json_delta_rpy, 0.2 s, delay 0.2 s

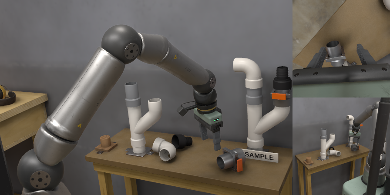R 552 -261 869, 12 0 -99, 62 78 8, 74. Base. Camera -580 -723 1431, 81 50 -30, 49 -86 -11

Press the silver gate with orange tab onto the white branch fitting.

{"arm": {"position": {"x": -0.6, "y": -6.5, "z": -7.2}, "rotation": {"roll": -2.2, "pitch": -1.3, "yaw": 0.8}}}
